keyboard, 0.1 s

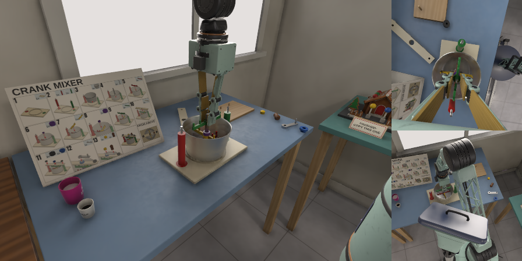R 50 333 661, 0 100 0, 70 0 -71, 23. Base. Camera 488, 2 51 86, 100 -3 0

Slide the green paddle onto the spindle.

> f9 x10
